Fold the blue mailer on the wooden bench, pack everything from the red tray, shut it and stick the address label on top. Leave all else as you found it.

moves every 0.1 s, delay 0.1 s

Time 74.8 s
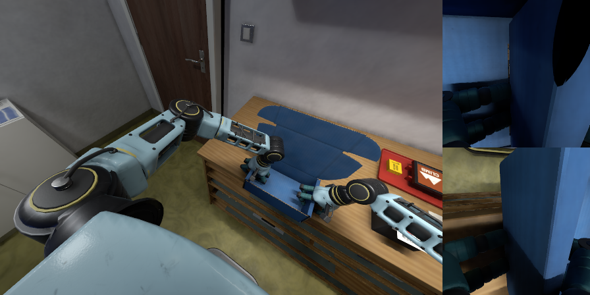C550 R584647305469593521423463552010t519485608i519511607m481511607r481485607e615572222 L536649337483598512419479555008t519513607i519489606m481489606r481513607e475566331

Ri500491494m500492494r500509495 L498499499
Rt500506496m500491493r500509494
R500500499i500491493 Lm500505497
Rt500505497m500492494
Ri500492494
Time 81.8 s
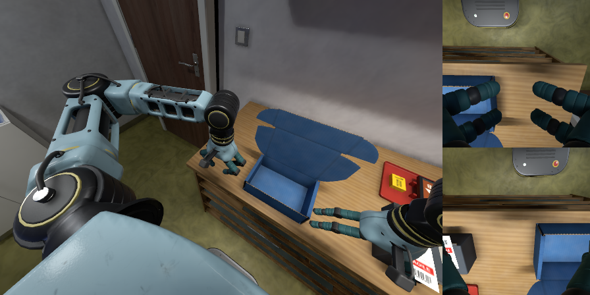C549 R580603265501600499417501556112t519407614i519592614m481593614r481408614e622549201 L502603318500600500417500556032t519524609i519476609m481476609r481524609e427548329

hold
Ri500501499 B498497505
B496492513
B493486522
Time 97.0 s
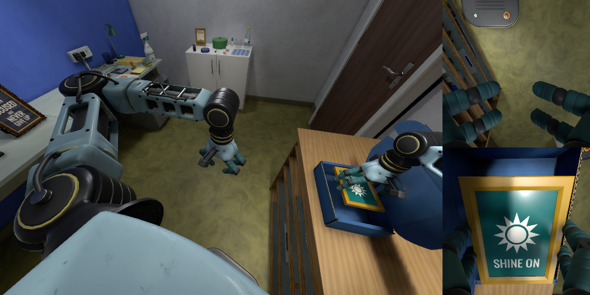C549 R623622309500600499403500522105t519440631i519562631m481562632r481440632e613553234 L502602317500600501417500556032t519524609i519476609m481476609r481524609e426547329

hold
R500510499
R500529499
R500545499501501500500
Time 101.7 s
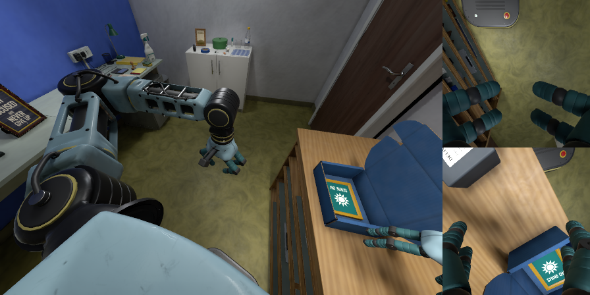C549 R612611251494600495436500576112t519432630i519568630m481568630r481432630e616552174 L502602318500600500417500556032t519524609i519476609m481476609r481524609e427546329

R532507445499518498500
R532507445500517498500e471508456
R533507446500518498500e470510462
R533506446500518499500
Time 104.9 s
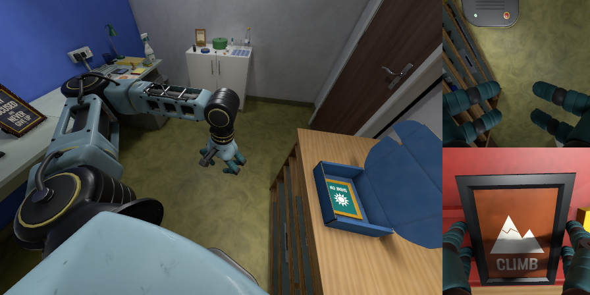C549 R670641162501600500532500595112t519435631i519566630m481566631r481435631e598560151 L502602318500600500417499556032t519524609i519476609m481476609r481524609e427548330

R498499500t500501500i500498500r500501500
Rt500508502i500489503m500488503r500511503
Rt500516504i500477505m500476505r500523505
Rt500521504i500468504m500468504r500532504
Ri500469504m500469504
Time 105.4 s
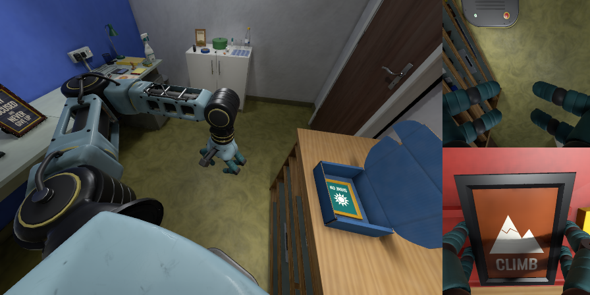C549 R670641162501600500532500595107t519438631i519561631m481562631r481439632e598560150 L502602318500600500417499556032t519524609i519476609m481476609r481524609e427548330

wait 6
R498500501
hold
hold
hold
R499489499
R498478501
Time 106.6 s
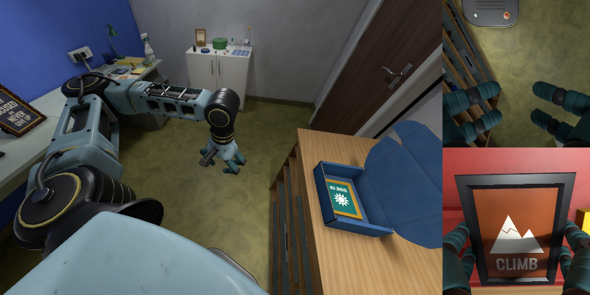C549 R670641163501600500532500595106t519439631i519561631m481562631r481439632e598560150 L502602318500600500417499556032t519524609i519476609m481476609r481524609e427548330

R495466506501498500500
R488461515500495500500
R476467533500489501500e486499489
R465478551500483501500
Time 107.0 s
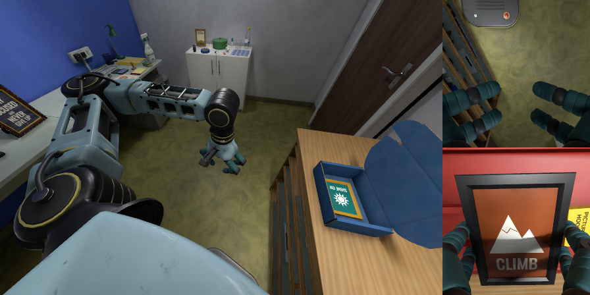C549 R668632165501600500530500595106t519439631i519561631m481562631r481439632e595559148 L502602318500600500417499556032t519524609i519476609m481476609r481524609e426548330

R458486563501480502500
R455489567501478502500
R454490568501478503500e503499502
R453490569501478503500e508499505
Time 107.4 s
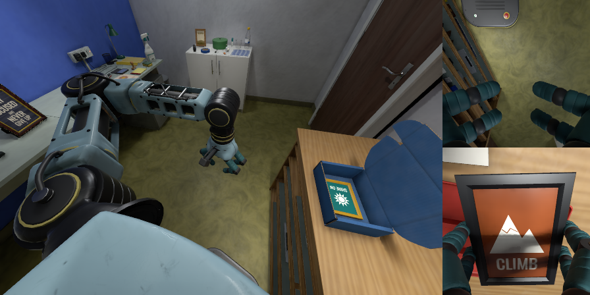C549 R654625187500600500506500600106t519439631i519561631m481562631r481439632e591558145 L502602318500600500417499556032t519524609i519476609m481476609r481524609e427548330

R453490569502478503500e513500510 Le500497499
R453490568502478502500e519499515
R453489568502478502500e525497521
R453489568501478502500e530494526
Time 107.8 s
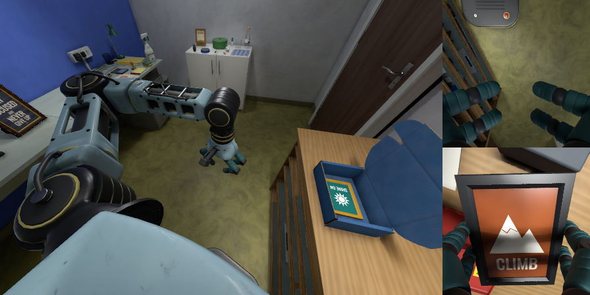C549 R638622211498600500480500598106t519439631i519561631m481562631r481439632e597557149 L502602318500600501417499556032t519524609i519476609m481476609r481524609e427547330

R453490568501477503500e535493534
R453490568502477503500
R453490568502477503500
R454491569502477502500
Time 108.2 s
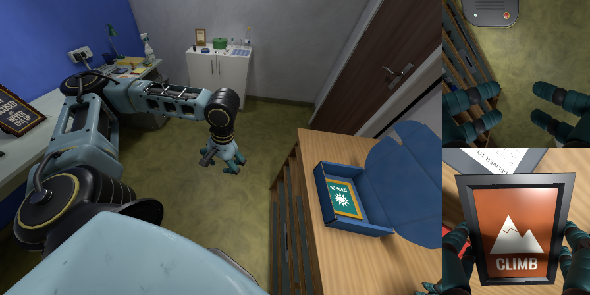C549 R625619231496600499457499590106t519439631i519561631m481562631r481439632e606555158 L502602318500600501417499556032t519524609i519476609m481476609r481524609e427547330

R460498571502474500500
R465505574502470498500e529488578
R469511575502467496500e522490584
R473511575502467496500e513490584
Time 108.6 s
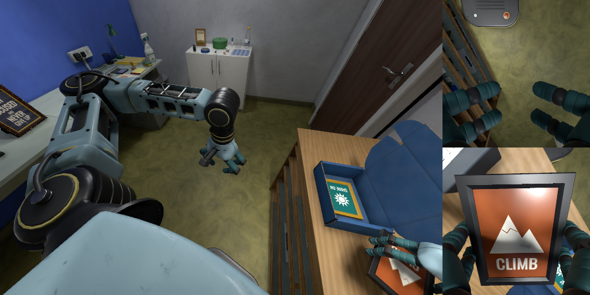C549 R610619259497600499429498570106t519439631i519561631m481562631r481439632e620551188 L502602318500600501417499556032t519524609i519476609m481476609r481524609e427547330

R487509568502472497500
R503505560502479498500
R518502552502485499500
R525500549502487499500
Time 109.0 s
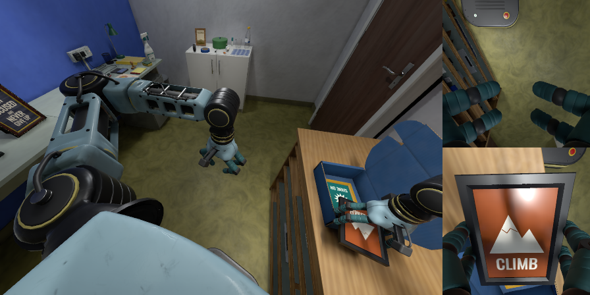C550 R607622282500600499410501544106t519439631i519561631m481562631r481439632e621550211 L502602317500600500417499556032t519524609i519476609m481476609r481524609e427547329

R528500548501488500500
R529500549501489499500
R529500549501489499500e483505547
R527500546501490499500e479505547
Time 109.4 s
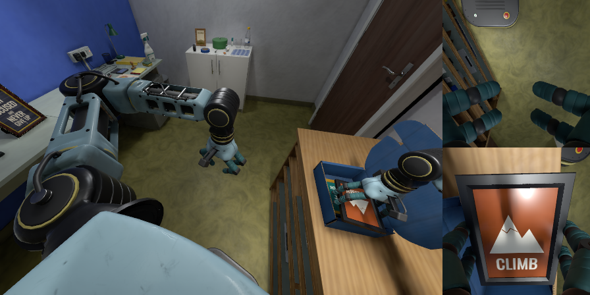C550 R617622299500600499405500531106t519439631i519561631m481562631r481439632e617552226 L502602318500600501417499556032t519524609i519476609m481476609r481524609e426547329

R518500531501493499500
R509499515
hold
hold
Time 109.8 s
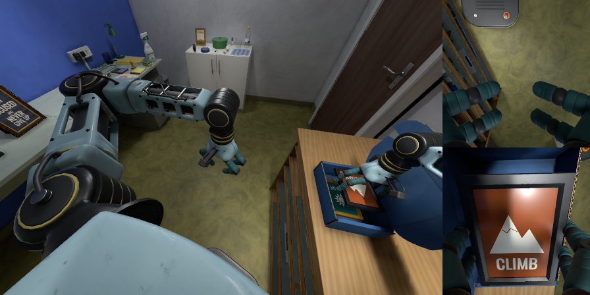C550 R622622309500600499403500523106t519439631i519561631m481562631r481439632e613552234 L502602317500600500417500556032t519524609i519476609m481476609r481524609e426547329

R500499499501500499500
R500502500
R500516500
R501532499501500500500
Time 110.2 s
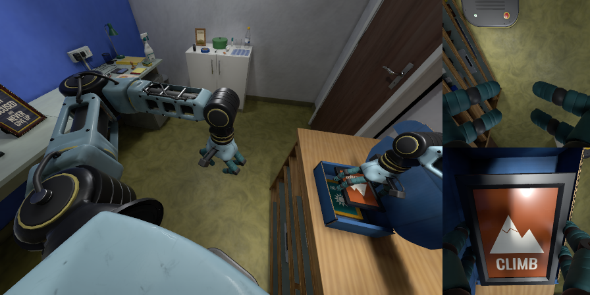C550 R623622309501600500403501523106t519439631i519561631m481562631r481439632e613553234 L502602317500600500417500556032t519524609i519476609m481476609r481524609e426547329

R501540499
R501539499
R500532499
R499524499
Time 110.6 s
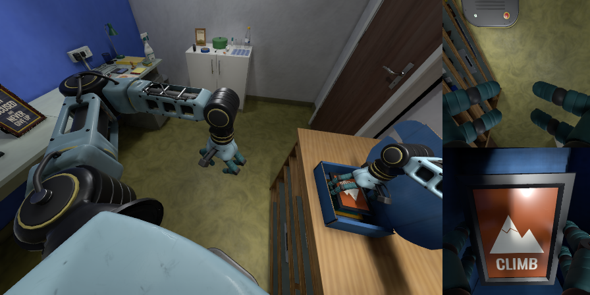C550 R623636309500600500403500523106t519439631i519561631m481562631r481439632e611560236 L502602317500600500417500556032t519524609i519476609m481476609r481524609e426547329

R499514499
R499506499
hold
hold
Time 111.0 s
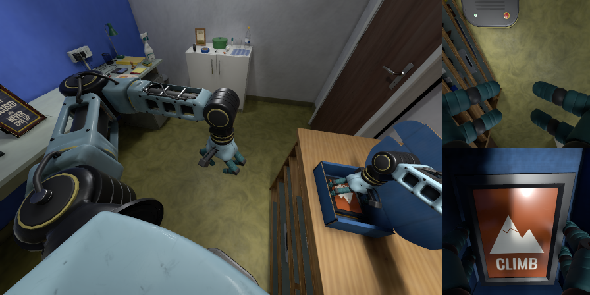C550 R623641309501600500403500523106t519439631i519561631m481562631r481439632e611562237 L502602317500600500417500556032t519524609i519476609m481476609r481524609e426547329

hold
hold
hold
R500498498
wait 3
Rt500515503i500476504m500478504r500522504
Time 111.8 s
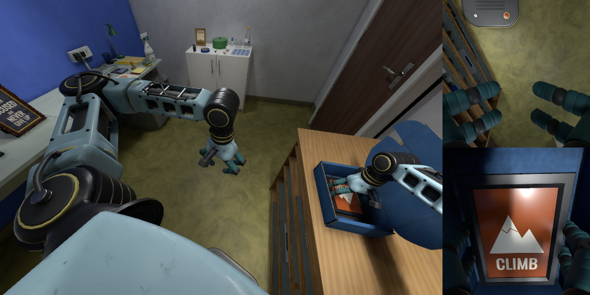C550 R623641309501600500403501523108t519438631i519562631m481563631r481438632e611562237 L502602317500600500417500556032t519524609i519476609m481476609r481524609e426547329

Rt500505501i500492502m500493502r500507502
Rt500499500i500501500m500501500r500499500
Rt500497500i500503500m500503500r500497500
Rt500495500i500505500m500504499r500495499
Rt500495499i500505499m500505498r500495498
Ri500503499m500503499r500497499
Rt500499499
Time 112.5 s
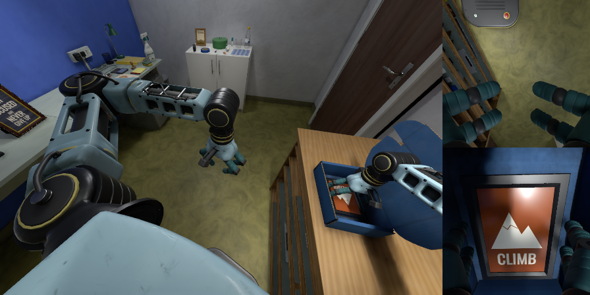C550 R623641309501600500403501523112t519433630i519567630m481568630r481433630e611562237 L502602317500600500417500556032t519524609i519476609m481476609r481524609e427547329

Rr500499500
hold
R500497499
R500483498e502488500
R499466497t500504501i500495501m500494501r500507501e506482494
R497451493t500510501i500489501m500487501r500513501e509473487
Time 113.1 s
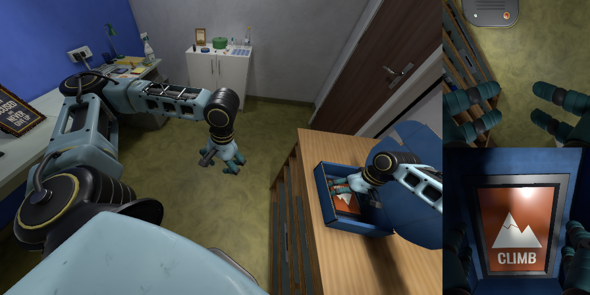C550 R623638309501600500403501523112t519432630i519568630m481568630r481432630e612559236 L502602317500600500417500556032t519524609i519476609m481476609r481524609e426547329

R493446485500501500500t500514501i500488501m500489501
R483456465500504500500t500513500i500487500m500487500r500512500
R474472443500506501500t500512500i500488500m500488500r500511500
R468484429500508501500t500512500i500488500m500488500r500511500
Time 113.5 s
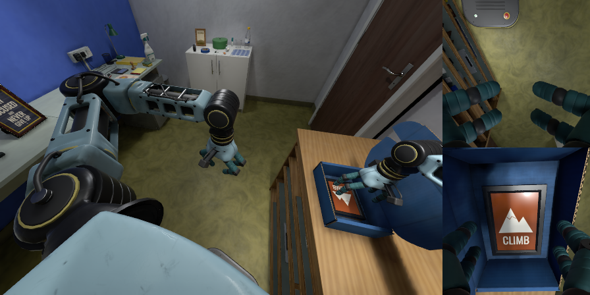C550 R621624304502600501403501525093t519446631i519556631m481556631r481445631e616552228 L502603317500600500417500556032t519524609i519476609m481476609r481524609e427547329

R469488425499511501500t500512500i500488500m500488500r500511500
R479493429498521501500t500505500i500489500m500490500r500510500e507496438 Le501500500
R492497435498532502500t500505500i500495500m500495500r500504500e502500441
R501500439498540502500i500496500m500496500r500504500e496502445 Le501504501
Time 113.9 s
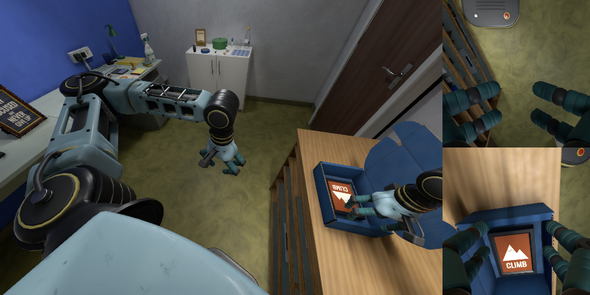C549 R611618278502600502409501542065t519459631i519541631m481541631r481459631e622549200 L502602318500600500417500556032t519524609i519476609m481476609r481524609e427546329

R507501441498542502500t500505500i500494500m500494500r500506500
R513502443498538501500t500501500i500498500m500498500r500503500
R520503446498533501500
R530504449499526501500
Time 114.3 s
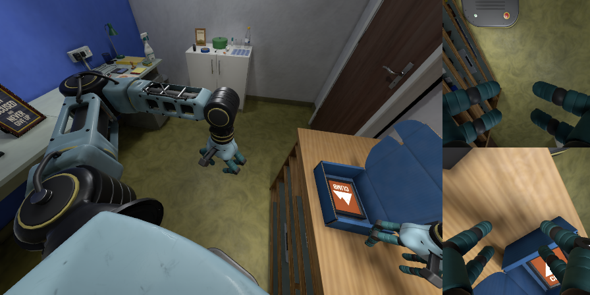C549 R614618258501600500439500579058t519463631i519537631m481537631r481463631e618551180 L502601318500600500417500556032t519524609i519476609m481476609r481524609e427547329

R537505451499521501500
R542505452499518500500
R543505453499516499500
R543505453500516499500
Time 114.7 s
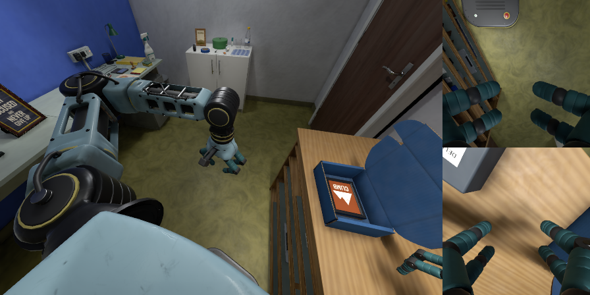C549 R625620243500600500459500591059t519462631i519537631m481538631r481463631e613553168 L502601318500600500417500556032t519524609i519476609m481476609r481524609e427547330

R543504453500516499500
R543504453500517499500
R543505453499517499500
R543505454499516499500
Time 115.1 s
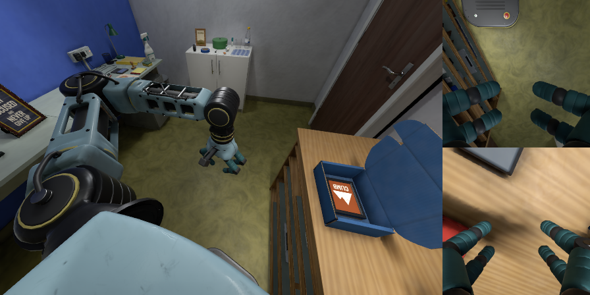C549 R640621227500600501477499597059t519462631i519537631m481538631r481463631e607555159 L502601318500600500417500556032t519524609i519476609m481476609r481524609e427547330

R543505454500516499500e493503493
R543505454500516499500e495504495
R543505453500516499500e499503499
R543504453500516499500e503501503
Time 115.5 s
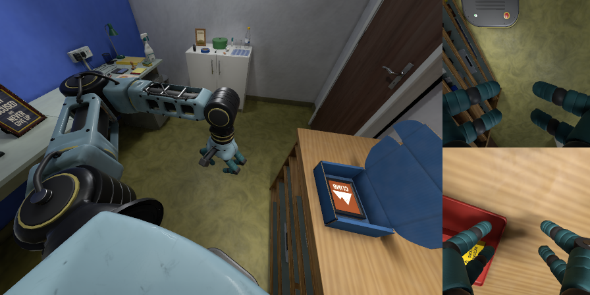C549 R657624210500600501499499600059t519462631i519537631m481538631r481463631e604556156 L502602318500600500417500556032t519524609i519476609m481476609r481524609e427547330

R542504453500516499500e506499506
R542504454500517499500e509499510
R540504456499516499500
R528502469499511499500
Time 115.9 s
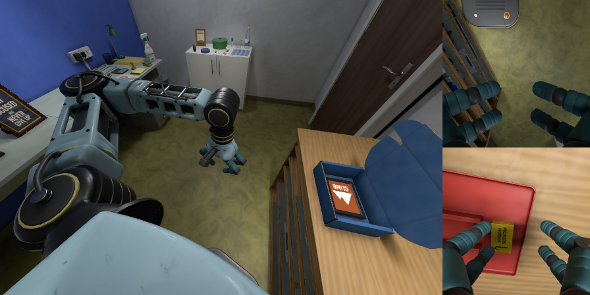C549 R671625196499600502516498599059t519462631i519537631m481538631r481463631e605556157 L502602318500600500417500556032t519524609i519476609m481476609r481524609e427547330

R514500484
hold
hold
R499499500
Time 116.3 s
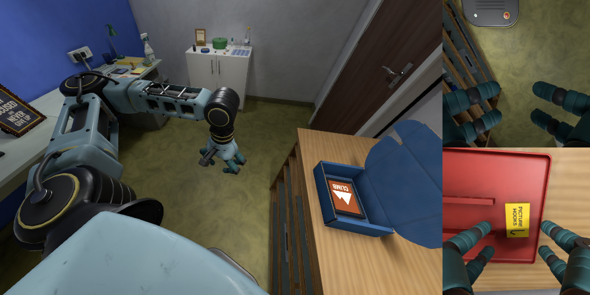C549 R678626188500600501525499597059t519462631i519537631m481538631r481463631e608555160 L502601318500600500417499556032t519524609i519476609m481476609r481524609e426547330

R499502500
R499516501
R498530502499501499500
R497536502
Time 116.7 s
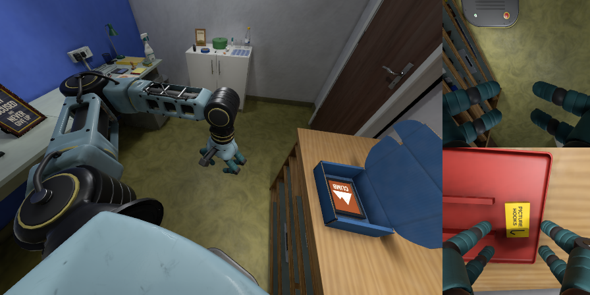C549 R678629188500600501525499597059t519462631i519537631m481538631r481463631e609555162 L502601318500600500417499556032t519524609i519476609m481476609r481524609e427547330

R497532502
R498526501500500500500
R499521500
R499513499
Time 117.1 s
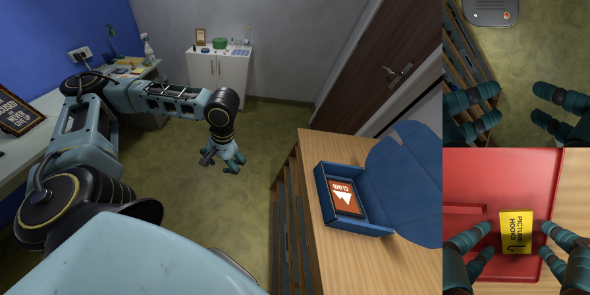C549 R678641189500600500526500597059t519462631i519537631m481538631r481462631e611556165 L502601318500600500417499556032t519524609i519476609m481476609r481524609e426547330

R499506499t500506500i500494500m500494500r500506500
Rt500512500i500488500m500488500r500512500
Rt500512500m500488500
Rt500504499i500493499m500493499r500507499
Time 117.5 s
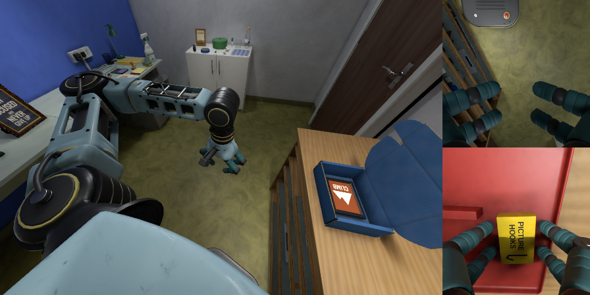C549 R678643189500600500526500597044t519470631i519531631m481531631r481469632e612556166 L502601318500600500417499556032t519524609i519476609m481476609r481524609e426547330

Rt500509497i500485496m500485496r500515496
Rt500516495i500475492m500475492r500524492
Rt500517495i500474491m500474491r500526491
hold
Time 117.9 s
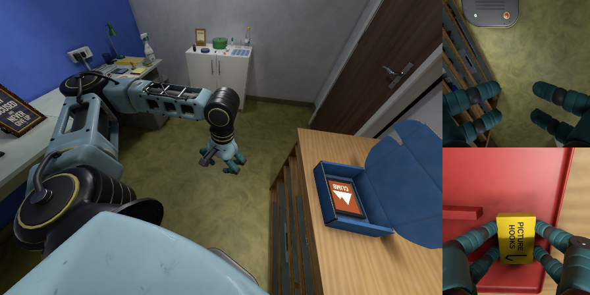C549 R678643189501600500526500597039t519473630i519528631m481528631r481473631e612556166 L502601318500600500417499556032t519524609i519476609m481476609r481524609e426547330

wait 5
R498499500
R498499501
hold
hold
hold
R498488500
R497477501
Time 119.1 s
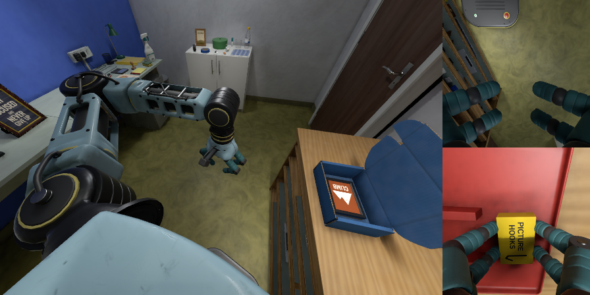C549 R677643189501600500526500597039t519473630i519528631m481528631r481473631e611556166 L502601318500600500417499556032t519524609i519476609m481476609r481524609e426547330

R492465506500498500500
R484461513500496500500
R469467529500493500500e485502481
R454477544500489500500e486504483
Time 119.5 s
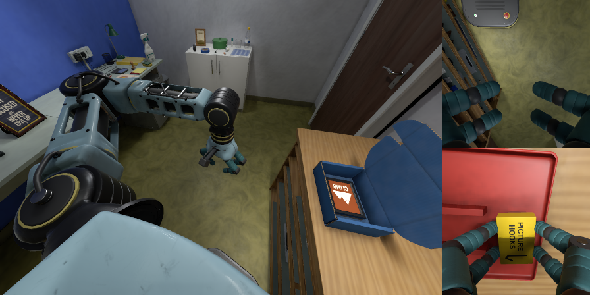C549 R674632192501600500523500597039t519473630i519528631m481528631r481473631e607555159 L502601318500600500417499556032t519524609i519476609m481476609r481524609e426547330

R444484554500487500500e489503487
R440487557500485501500e494500493
R440488558500485501500
R440488558501485501500
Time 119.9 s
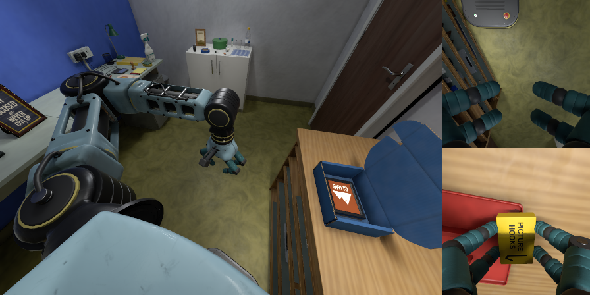C549 R656627210502600500508500600039t519473630i519528631m481528631r481473631e604556156 L502602318500600500417499556032t519524609i519476609m481476609r481524609e427547330

R439488558501485501500
R439488558501485501500
R439489558501485501500
R440489558500485502500
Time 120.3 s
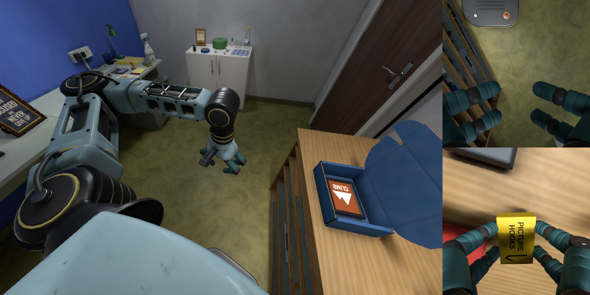C549 R639623228502600500492500600039t519473630i519528631m481528631r481473631e607555159 L502602318500600500417499556032t519524609i519476609m481476609r481524609e427547330

R442490558500483502500
R447490558500480502500
R459493558500472501500e524489557 Le500500499
R471496558500464501500
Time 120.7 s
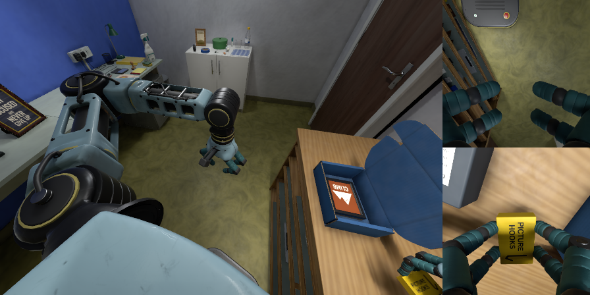C549 R620620248502600500473500596039t519473630i519528631m481528631r481473631e615553172 L502602318500600501417499556032t519524609i519476609m481476609r481524609e427547330

R479498558500459501500
R483499558500458501500
R491500557500462501500
R500502556500468500500
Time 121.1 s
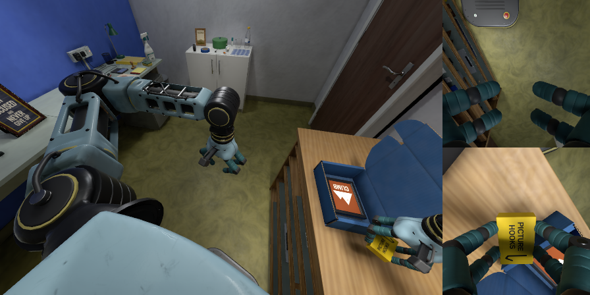C549 R611618270501600499429501571039t519473630i519528631m481528631r481473631e622548199 L502601318500600501417499556032t519524609i519476609m481476609r481524609e427546329

R509503555501474500500
R516505553501479500500
R520505552501481500500
R521505552501482500500e486504551
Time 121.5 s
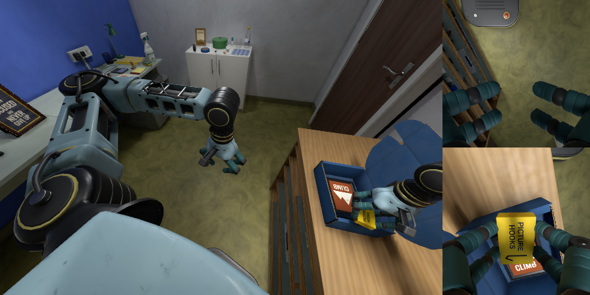C550 R613619287500600499412501548039t519473630i519528631m481528631r481473631e621548213 L502601318500600501417499556032t519524609i519476609m481476609r481524609e427546329

R521505552501482500500
R520504549502483499500
R514503534502488499500
hold
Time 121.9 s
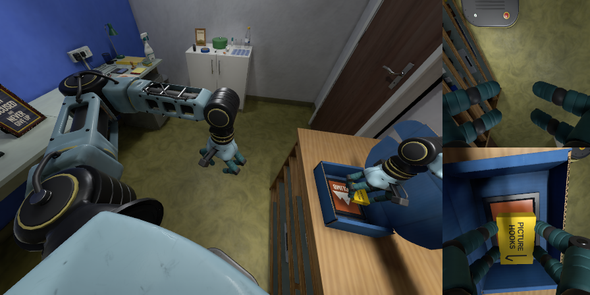C550 R622621307500600499403500526039t519473630i519528631m481528631r481473631e613552234 L502602317500600500417499556032t519524609i519476609m481476609r481524609e427546329

hold
hold
R499500499
R500502500
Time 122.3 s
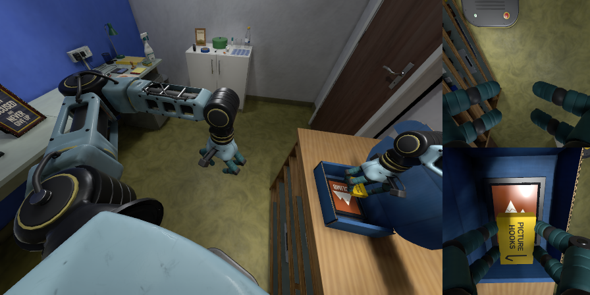C550 R623622310500600500403500523039t519473630i519528631m481528631r481473631e613552235 L502601317500600500417500556032t519524609i519476609m481476609r481524609e426546329

R500515499
R501527498
R500532497
R500529497
